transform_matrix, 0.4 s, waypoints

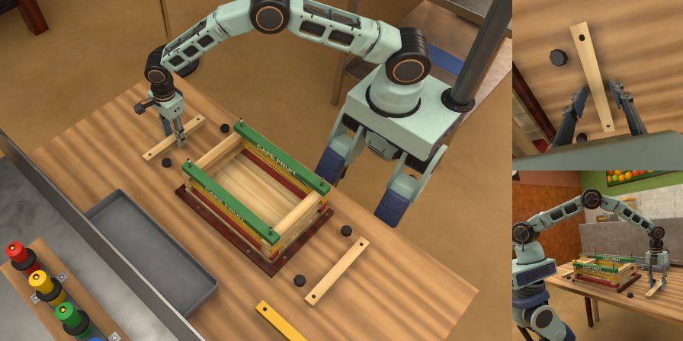R 435 -493 28, 0 0 -100, -1 -100 0, 52. Base. Camera 940 347 1154, -42 -40 -81, -68 73 -1
matrix: 1.000 -0.012 0.002 0.435 -0.012 -1.000 0.000 -0.493 0.002 0.000 -1.000 0.028; gripper: 0.052
base: 0.000 0.000 0.000

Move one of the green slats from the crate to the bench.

matrix: 0.983 -0.182 0.003 0.442 -0.182 -0.983 0.000 -0.465 0.003 0.000 -1.000 0.102
